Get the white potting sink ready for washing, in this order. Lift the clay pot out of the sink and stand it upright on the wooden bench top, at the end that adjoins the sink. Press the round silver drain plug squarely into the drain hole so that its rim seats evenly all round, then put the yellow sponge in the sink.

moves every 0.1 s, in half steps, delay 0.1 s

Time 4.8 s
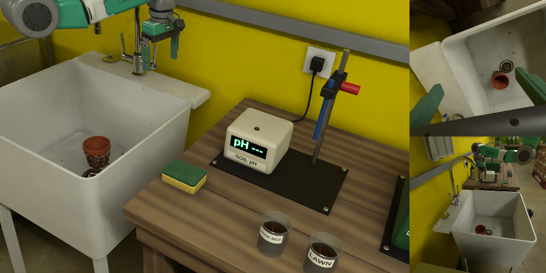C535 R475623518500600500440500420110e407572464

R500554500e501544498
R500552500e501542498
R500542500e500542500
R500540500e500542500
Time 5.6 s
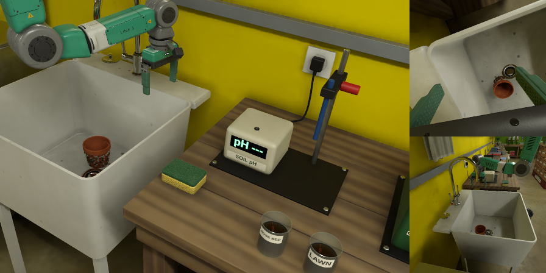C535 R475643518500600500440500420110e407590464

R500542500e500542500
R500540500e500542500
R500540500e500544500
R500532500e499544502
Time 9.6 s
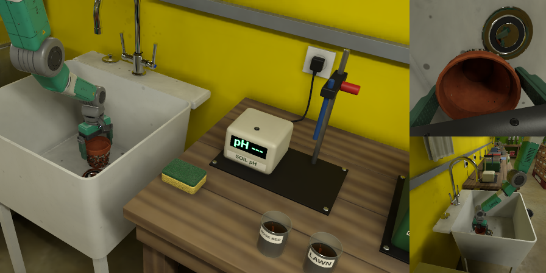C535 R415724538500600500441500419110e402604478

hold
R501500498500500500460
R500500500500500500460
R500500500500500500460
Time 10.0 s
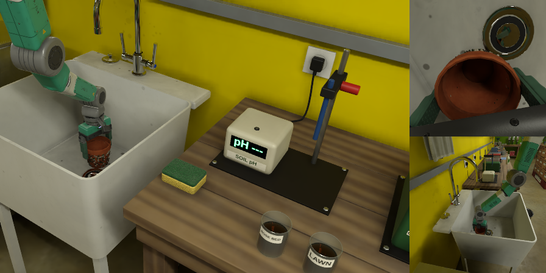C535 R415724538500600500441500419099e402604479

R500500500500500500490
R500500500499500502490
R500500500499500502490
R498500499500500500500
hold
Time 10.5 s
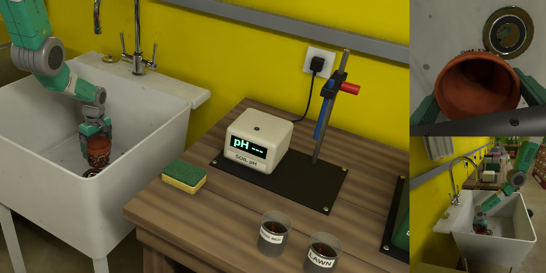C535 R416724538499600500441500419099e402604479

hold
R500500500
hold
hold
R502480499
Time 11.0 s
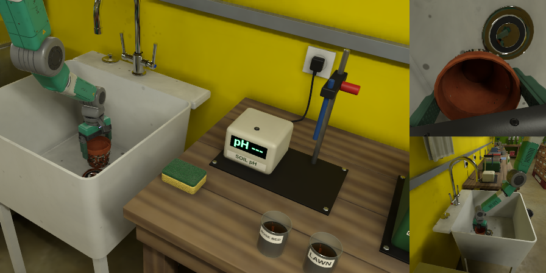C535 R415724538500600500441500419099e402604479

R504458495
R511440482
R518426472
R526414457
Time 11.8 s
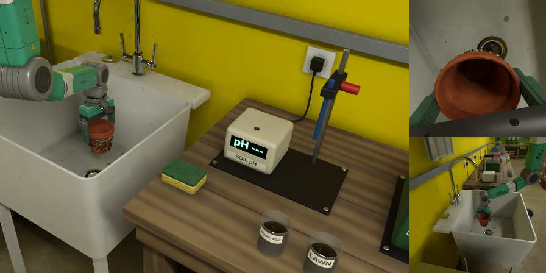C535 R423695525500600500441500419099e404605448

R537412442500506500500e514482427
R540414438500506500500
R543416435500506500500
R545420434
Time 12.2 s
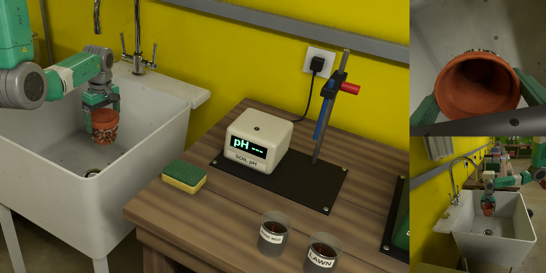C535 R431676512500600501438500422099e406601432

R548424432498504499500
R551428429498506499500
R552432425500506500500
R554436424500506500500
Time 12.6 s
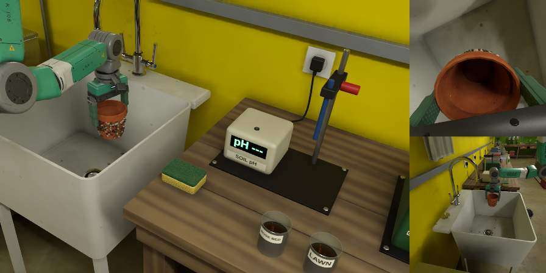C535 R440660497500600500435500424099e406596419

R557440422e486478459
R559444421500504500500
R557448420500506500500
R560450419498506499500
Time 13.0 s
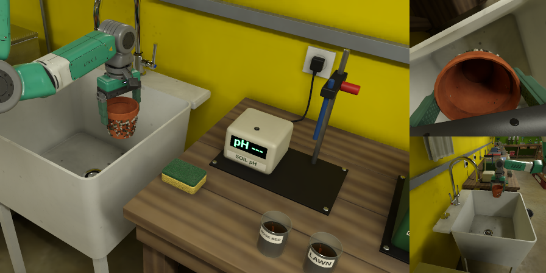C535 R451648482500600501433500426099e403591409

R562452417498506499500
R563456416
R564458416500504500500
R564462416500506500500e504488485
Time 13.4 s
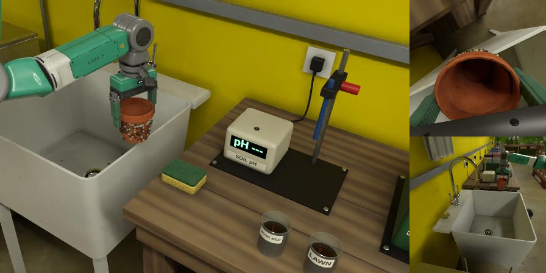C535 R465637462500600500430500429099e403586403

R564466416500506500500e511484482
R563470416498504499500e527462462
R567472413498504499500e534454458
R572476412499506498500
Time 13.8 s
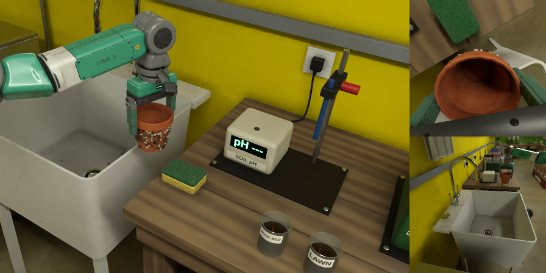C535 R479630444499600500427499431099e406581398

R569484415501506498500
R569494415500504500500
R574502412498504499500e536482491
R570518418498506499500e534496503
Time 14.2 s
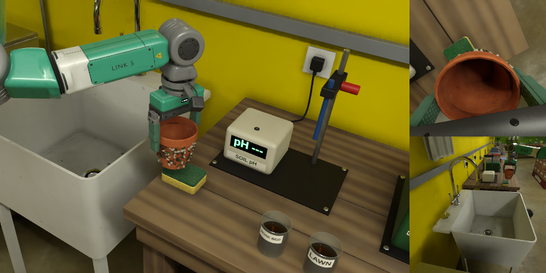C535 R494627425499600501425500434099e413574392

R567532421499506498500e538494504
R566540425499504498500e543490503
R562544432498504499500
R547548449
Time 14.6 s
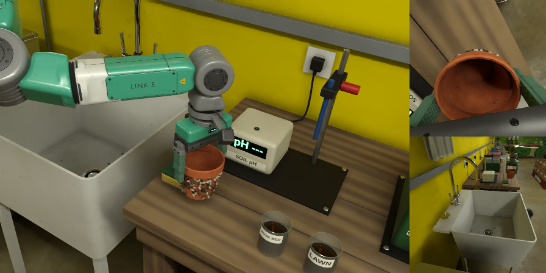C535 R506633410499600501423500436099e422572392

R533546463
R516538479
R504530493
R498518499
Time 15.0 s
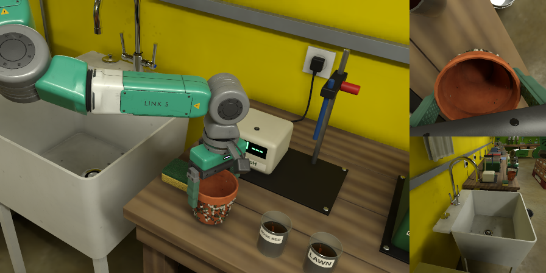C535 R514643401499600500422500437099e429571394

hold
hold
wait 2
R500504500
R502508501
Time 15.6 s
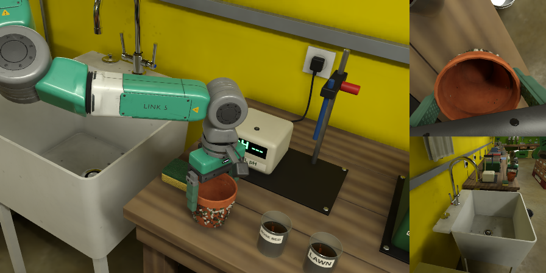C535 R514645401499600500422499437099e429572395

R502510501
R500510500
R500498500
hold
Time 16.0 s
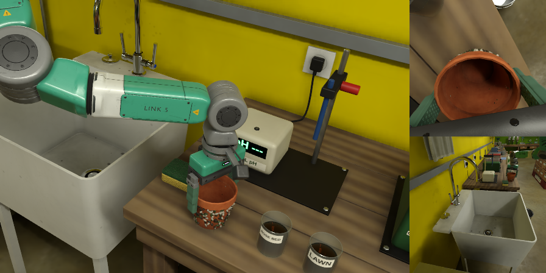C535 R514646401500600500422500437099e429572395

hold
hold
hold
hold
R500500500500500500511
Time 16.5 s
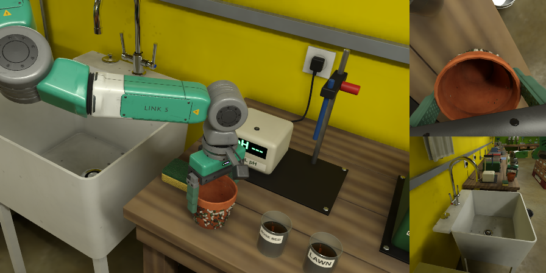C535 R514646401499600500422499437099e429572395

hold
hold
hold
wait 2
R500480500
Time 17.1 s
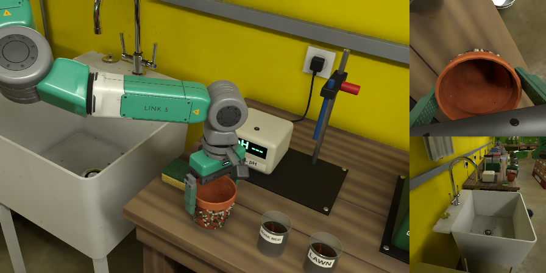C535 R514646401499600500422499437110e429572395

R500458500
R498450501
R494454507
R482470520500498500500
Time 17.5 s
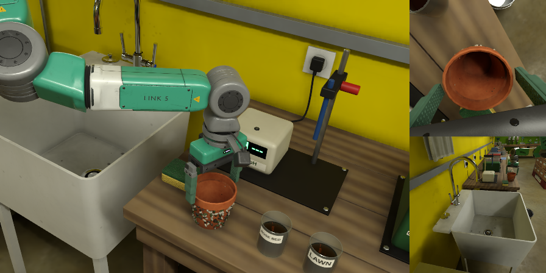C535 R514638402500600500422500437110e429570393

R470488535501496498500
R455504552499490498500
R443510563499484498500e452528508
R436514574497480497500
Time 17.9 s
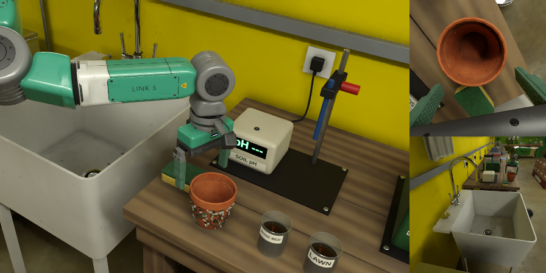C535 R508635408501600499424500435110e423571392

R428518582497480497500
R425518583497478497500
R425518583497478497500
R427518584497478497500e459516507
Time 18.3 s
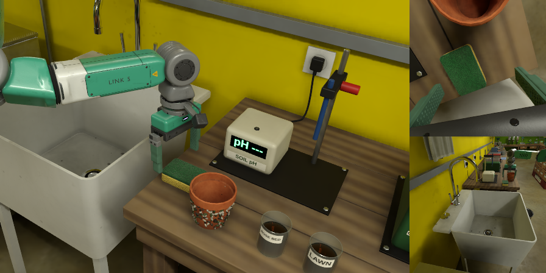C535 R491639427505600496437500422110e411577394

R428518582497478495500e463512506
R426516581497478495500e468506504
R421514582497478495497e475504501
R424512581499478496500e483502502
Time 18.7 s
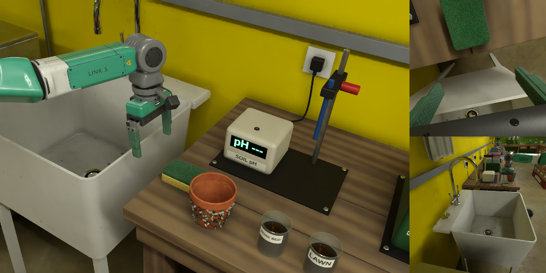C535 R476643445509599495450500413110e403579395

R421510582499478496493e491504504
R424508581499478496500e498506506
R424508581499478496493e506510510
R422506580499478496500e512512516
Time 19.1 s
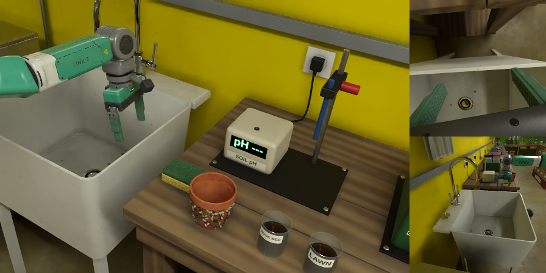C535 R459645463514599495465500406093e400580395

R422506580499478496493e517516521
R422506580499478496500e520522526
R420504582499478496493e522528535
R420504582500478494500e521532543
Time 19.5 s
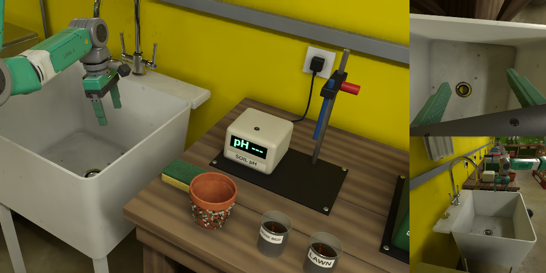C535 R445646478518598496479500402086e404583400

R420504580500478494492e520536549
R420502582499478496500
R421502584499478496493
R424502587502478494500
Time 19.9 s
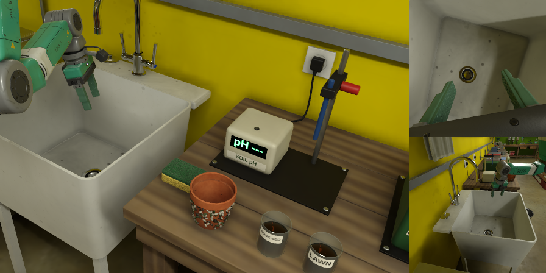C535 R425646498524597499497500400064e408591410

R428502588502478494493
R431500591501478496500
R434500596501476496493
R442500598502476494500
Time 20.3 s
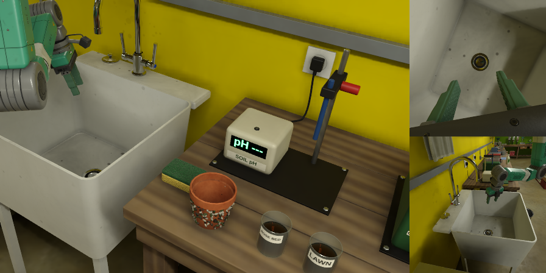C535 R410647518528596504514500401050e409600428

R452500601502478494500
R460498607504478495500
R471498614504478495500
R485498614504478495500
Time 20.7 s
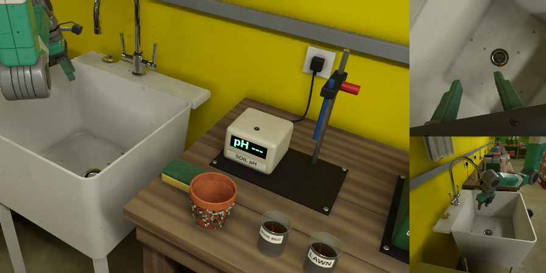C535 R401647540531595510530500405050e405605449

R500496614503482497500
R517496612502490499500
R529496612
R539498606
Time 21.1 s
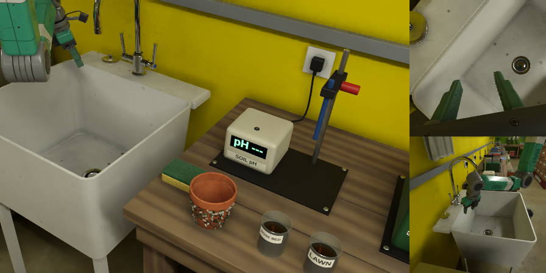C535 R401646562532594514540500408050e397605470

R544498605
R544500603
R544502597
R540504581
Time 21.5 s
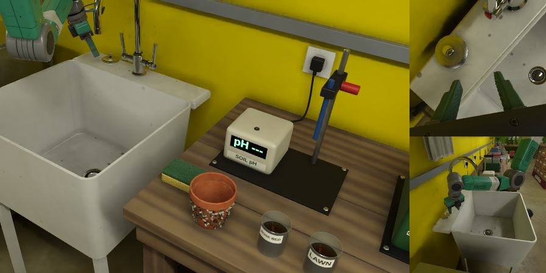C535 R410646587532594514540500408050e393600490

R534508565
R525512544
R518512526
R510510509
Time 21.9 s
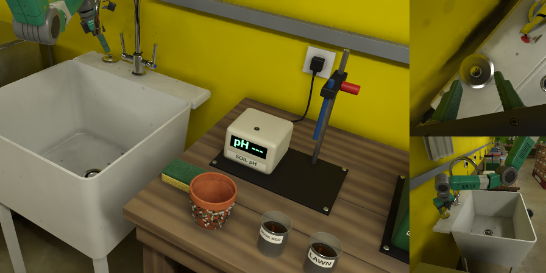C535 R416648600532594514540500408050e394593504

hold
hold
hold
R506518502
R509536505499498498500
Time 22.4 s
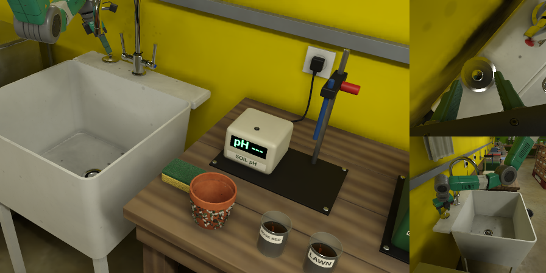C535 R417648600532594515540501408050e394593505

R511538505
R509528505
R506516502
R502506501
